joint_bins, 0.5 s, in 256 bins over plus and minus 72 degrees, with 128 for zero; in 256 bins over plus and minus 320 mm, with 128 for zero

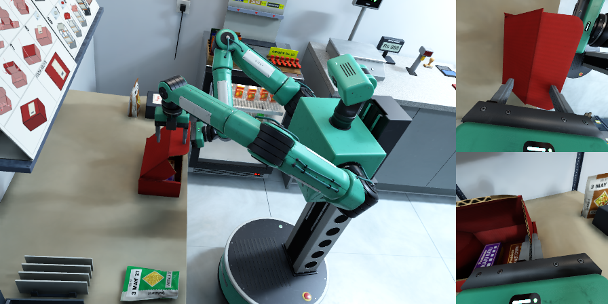R joints 115 36 -137 132 -165 87 128, 597 -210 108, 94 -16 -31, -17 -99 0, 2. L joints 121 -1 -117 64 -47 85 -45, 629 -74 219, -6 0 -100, -98 17 6, 78. Torso joints 545. Base. Camera 799 865 1052, -29 -69 -66, -96 21 20

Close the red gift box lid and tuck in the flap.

128 128 128 128 128 128 128 1 121 127 126 127 124 123 128 161 128 128 128 128
